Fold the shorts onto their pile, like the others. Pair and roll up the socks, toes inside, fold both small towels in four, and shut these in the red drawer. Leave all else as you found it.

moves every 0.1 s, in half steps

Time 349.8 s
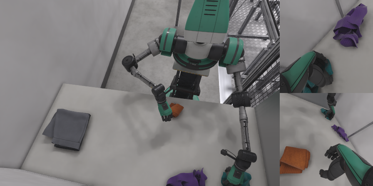C560 R526750350496600508544508411048t515515624i521579625m504579625r488579622l473581609e467716433 L607771255501600501540499592048t514485625i521422626m504422625r487421622l472419609e639724358

L502508501500498502500
L502508501499498502500
L502508501497500503500r501500500
L502510501495500503500m501499501
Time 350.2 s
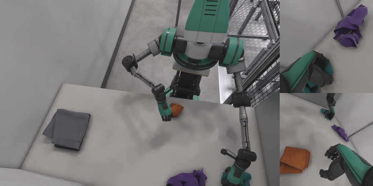C560 R526750350496600508544508411048t515515624i521579625m504579625r488579622l473581609e467716433 L607771255499600498540503592048t514485625i521422626m504422625r488421621l472419609e640726359

hold
hold
L502508501
Lm500498501r500501501
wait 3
Lt501495500i500505500m500505500r499505500l500506500
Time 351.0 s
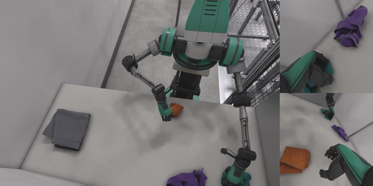C560 R526750350496600508544508411048t515515624i521579625m504579625r488579622l473581609e467716433 L608771255498600496539505592048t514485625i521422626m504422625r488421622l472419609e642728360

hold
Lt500495500i500505500m500505500r500505500l500506500
Lt500495500i500506500m500505500r500506500l500506500
Lt500495500i500506500m500505500r500506500l500506500
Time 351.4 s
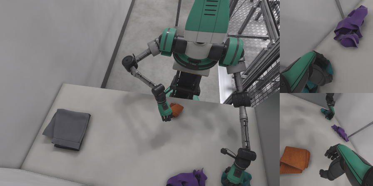C560 R526750350496600508544508411048t515515624i521579625m504579625r488579622l473581609e467716433 L607771255498600496539505592036t515479625i521428626m504428625r487427622l472427609e642728360

Lt500495500i500506500r500506500l500505500
Lt500495500i500506500m500504501r500506500l501505500
Lt500495500i500506500m500504501r500506500l501505500
Lt500495500i500507500m500504501r500506500l500505500
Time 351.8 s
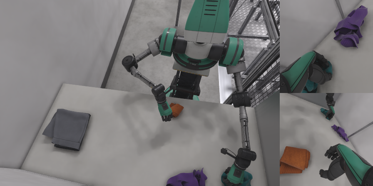C560 R526750350496600508544508411048t515515624i521579625m504579625r488579622l473581609e467716433 L607771255498600496539504592024t515473625i521434626m504434625r487434622l473434609e642728360

Lt500495499i500507499m500504500r500506500l500504500
L502510501t500495499i500507499m500504500r500506500l500504500
Lt500495500i500507500m500504501r500506499l500504500
Li500505500m500503501r500506499l500504500
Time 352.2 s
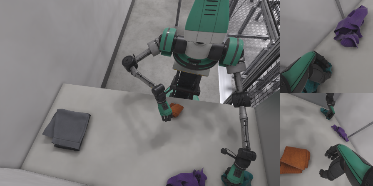C560 R526750350496600508544508411048t515515624i521579625m504579625r488579622l473581609e467716433 L607771255498600496539504592011t515467624i521441626m504441625r487441622l472439609e642727360

Lt500497501i500506500m500504501r500506500l500504500
Lt500495500i500507499m500504500r500505500l500504500
Lt500494500m500504501r500505500l500504500
Lt500493500i500506499m500504501r500506500l500505500
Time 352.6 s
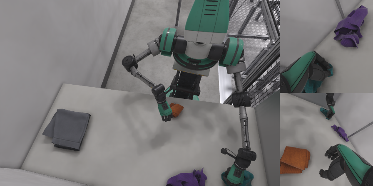C560 R526750350496600508544508411048t515515624i521579625m504579625r488579622l473581609e467716433 L607771255498600496539504592001t515463625i521448626m504447625r487447622l472444609e642727360

L502508501t500493500i500505499m500504501r500506500l500505500
Lt500491499i500506498m500504500l500505500
L502510501t500494498i500503499m499500500
Lt501481493i498511496m500503498
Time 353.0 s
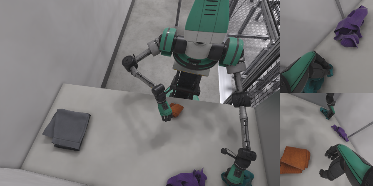C560 R526750350496600508544508411048t515515624i521579625m504579625r488579622l473581609e467716433 L607771255498600496539504592000t515461626i522448626m504450625r487452622l472450609e642727360

Lt503467485i497519492m500507496
Lt506457476i497525488m501510495
Lt506458476m501510495
hold
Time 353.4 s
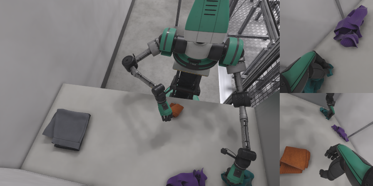C560 R526750350496600508544508411048t515515624i521579625m504579625r488579622l473581609e467716433 L608771255498600497539504592000t515458625i522449626m504454623r487452622l472451609e642727360

Lt506461477
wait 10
L502510500
hold
hold
L502508500
hold
hold
hold
hold
hold
hold
L500494500498500500500
L500484502
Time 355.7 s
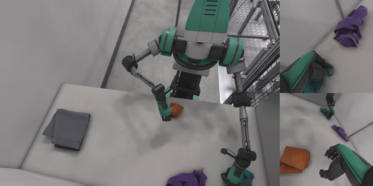C560 R526750350496600508544508411048t515515624i521579625m504579625r488579622l473581609e467716433 L607771256498600496539504592000t515457625i521449626m504455623r487453622l472451609e642728360

L500468502496500501500
L499452504494502501500
L498442509492502502500
L496444511492504502500t506463478
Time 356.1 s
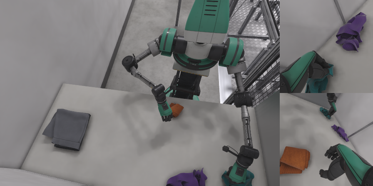C560 R526750349496600508544509411048t515515624i521579625m504579625r488579622l473581609e467716433 L607762256497600492540508591000t515456624i521448626m504455623r487453622l472451609e646729361

L494452512493504504500
L494458510495504503500
L496470509497502503500
L497478507
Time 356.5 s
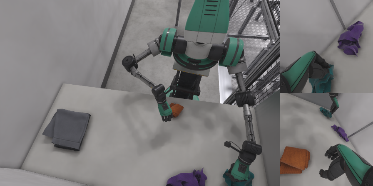C560 R526750349496600508544509411048t515515624i521579625m504579625r488579622l473581609e467716433 L606754258495599488542513590000t515456624i521448626m504455623r487453622l472451609e649730362

L499490504498502500500
hold
L500500500500500500500
hold
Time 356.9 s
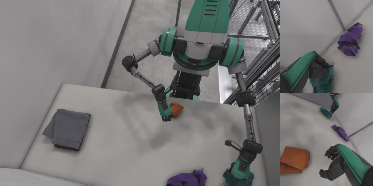C560 R526750349496600508544509411048t515515624i521579625m504579625r488579622l473581609e467716433 L606752259495599487543514589000t515456624i521448626m504455623r487453622l472451609e649730362

hold
L500496500
R500502500 L500490500
Re503490505 L500482502e495486503
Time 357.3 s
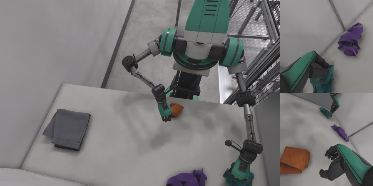C560 R526751349496600508544509411048t515515624i521579625m504579625r488579622l473581609e467716433 L606752259495599488543513589000t515456624i521448626m504455623r487453622l472451609e649729362

Re506480507 L500474502e491474506
Re507474511 L500466502498500500500e489464507
Re507476511 L499466502e489460507
Re509472510 L500462500e489454507
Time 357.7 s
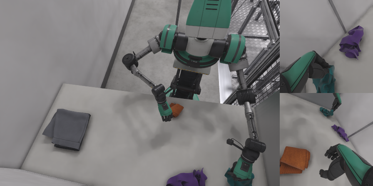C560 R526750349496600508544509411048t515515624i521579625m504579625r488579622l473581609e468712435 L606745259495599487543514589000t515456624i521448626m504455623r487453622l472451609e647723363

Re509468510 L500460500e489450507
Re509468510 L500462500e489452507
Re508470508 L500464502e489454505
R500500502e508474508 L500466502e491458504
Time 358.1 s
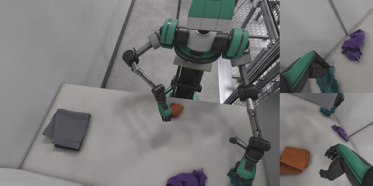C560 R526751349496600508545509411048t515515624i521579625m504579625r488579622l473581609e470705437 L606738259494599487543514589000t515456624i521448626m504455623r487453622l472451609e645713364

Re508478506 L500470500e491462504
R500498500e505482505 L500478500e490470502
Re503486503 L500486500e494482501
Le494494499
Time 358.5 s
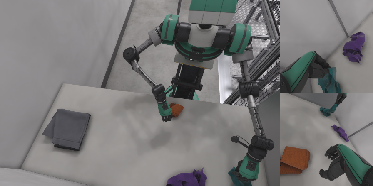C560 R526750349496600508545509411048t515515624i521579625m504579625r488579622l473581609e471701438 L606732259495599487543514589000t515456624i521448626m504455623r487453622l472451609e643706365

hold
hold
L500496500500500500500
hold
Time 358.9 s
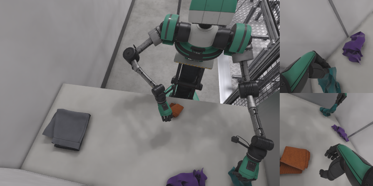C560 R526751349496600508545509411048t515515624i521579625m504579625r488579622l473581609e471701438 L606732259495599487543514589000t515456624i521448626m504455623r487453622l472451609e643706365

hold
hold
L493484506497502503500
L484468512493504506500
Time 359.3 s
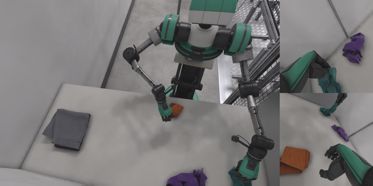C560 R526751349496600508545509411048t515515624i521579625m504579625r488579622l473581609e471701438 L605730259493599486543516589000t515456624i521448626m504455623r487453622l472451609e643706365

L474448522487506507500
L466434531485508508500
L463430535484510510500
L463430535482510512500
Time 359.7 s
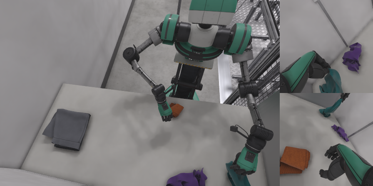C560 R526750350496600508545509411048t515515624i521579625m504579625r488579622l473581609e471701438 L598717265486596475547528584000t515456624i522448626m504454623r487453622l472451609e646711368

L463432535482512512500
L462432538484512512500
L463434542484512512500
L461436544484512512500
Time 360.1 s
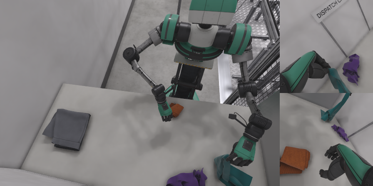C560 R526750349496600508545509411048t515515624i521579625m504579625r488579622l473581609e471701438 L590703273476591465550542575000t515456624i522449626m504454623r487453622l472451609e647715370

L459438545482510512500
L460440546482510512500
L461440546484512512500
L461440546484512512500
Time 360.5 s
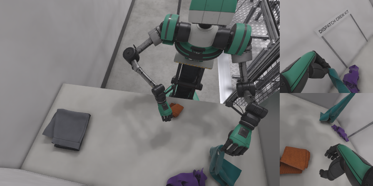C560 R526750349496600508545509411048t515515624i521579625m504579625r488579622l473581609e471701438 L582690282466584457552555566000t515456624i522449626m504454623r487453622l472451609e647718372

L460438546486512511500
L458440547488512511500
L457440545490510511500
L459442545490510511500
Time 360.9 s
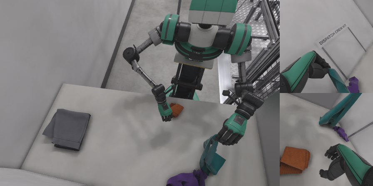C560 R526750349496600508545509411048t515515624i521579625m504579625r488579622l473581609e471701438 L573678292457577453552564557000t515456624i522449626m504454623r487453622l472451609e644718372

L463448542490510511500
L467456536492510508500
L474466529493506506500
L482476521495504505500
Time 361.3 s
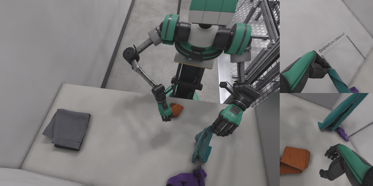C560 R526750349496600508545509411048t515515624i521579625m504579625r488579622l473581609e471701438 L566669299450572451551570550000t515456624i522449626m504454623r487453622l472451609e641717371

L490488511
hold
L500498500500502500500
hold
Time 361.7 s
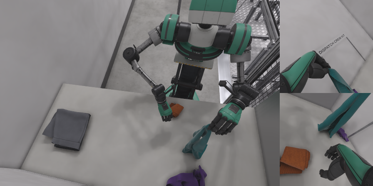C560 R526750349496600508545509411048t515515624i521579625m504579625r488579622l473581609e471701438 L565668300449571451551571549000t515456624i522449626m504454623r487453622l472451609e640717371

hold
hold
E500494
E500474
